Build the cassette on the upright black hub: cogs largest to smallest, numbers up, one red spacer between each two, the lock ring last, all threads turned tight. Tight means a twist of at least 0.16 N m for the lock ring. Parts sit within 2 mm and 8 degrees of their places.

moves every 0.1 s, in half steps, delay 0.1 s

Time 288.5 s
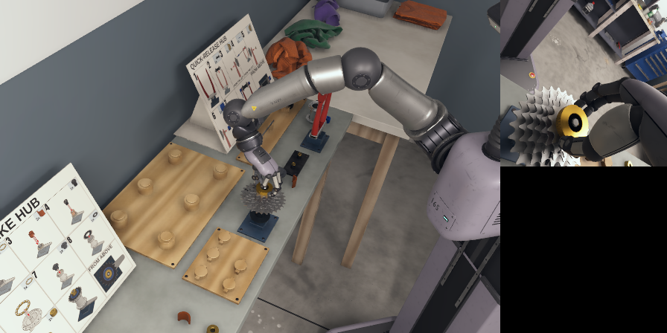C542 R530716472500600500575500434035t512516604i521564605m505563605r492536546e571632481

R501500498500534500500
R501500498501566502500
R503500497500598500500
R503498497500622500500t504518496i498491499m500492498e547448532
R501498498500634500500
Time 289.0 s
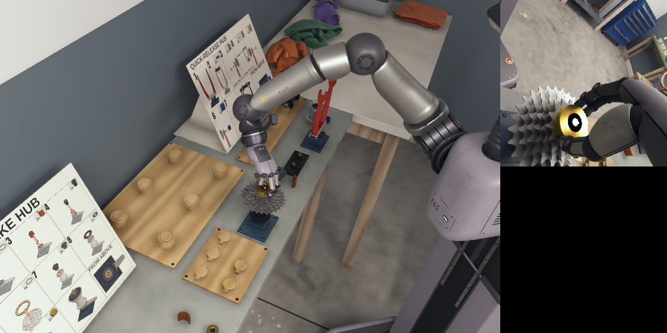C542 R530716472500600500533500406035t512516604i521563605m506563605r492536546e576626489

R501498498500638500500
R501498498498640501500e565448516
R501498498498636501500
R501498498498632501500e559466536
R501500498500622500500t503518497i499493499m499495499
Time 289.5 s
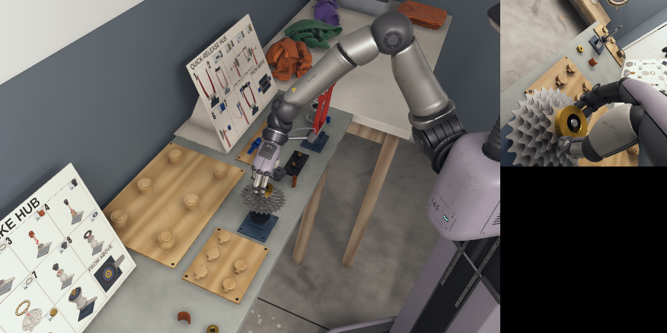C542 R529716472499600500438499422035t513515605i520563605m506562605r492536546e589616493

R503502497501598498500e541536655
R506502498501576498500t504519496i499494499e527570672
R504500499499566498500e510584645
R500500500500566500500t507514498i499494499
R499500498501568502500t506516497i498492499m500492498e484542536
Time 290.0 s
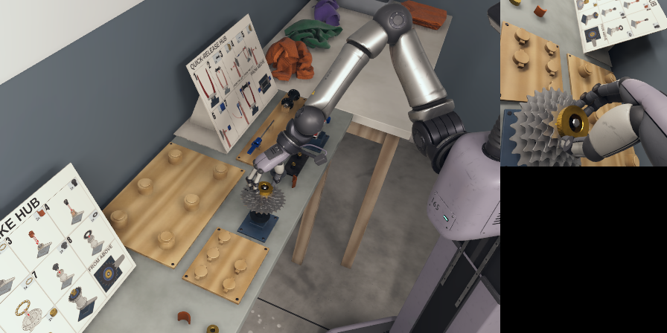C542 R530716472500600500404500473035t512516604i520564605m505564605r492536546e595626520

R499500496501568502500t505517496i498491498
R499500496501568502500t504517496
R499500498500566500500
R499500498500562500500t504518496m500492498
R499500498500554500500t505519496i499490499m500491498
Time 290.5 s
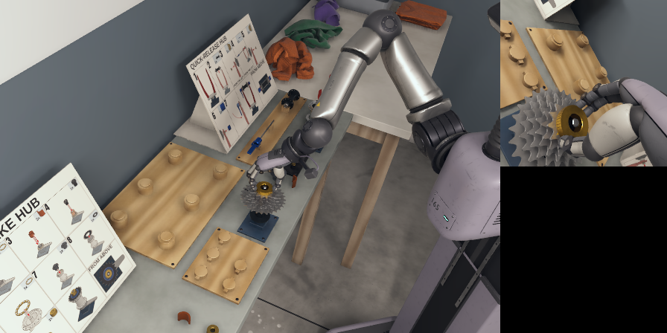C542 R530716472500600500402500521035t512516604i520564605m505564605r492536546e589627516

R499498498501538502500
hold
hold
Rt506514497i499493498m500494498
hold
hold
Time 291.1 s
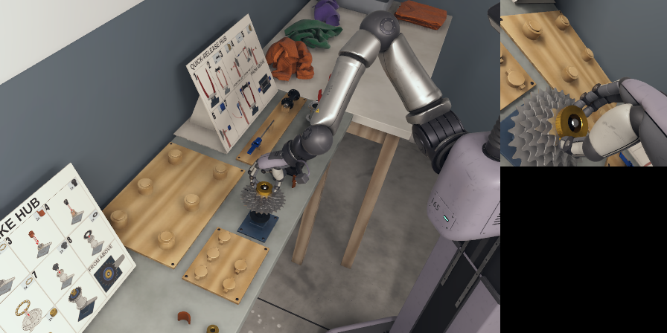C542 R530716472499600500407499537035t511515604i520564605m505563605r492536546e587626512

Rt506518496i498492498m500493498
Rt507521496i498491499m500492498
R499500496t507522495i498490499m499491498
hold
Rt507520495i499490498
hold
Rt507518496i499491498m500493498
Rt507517496i499492498
R499500498500508500500
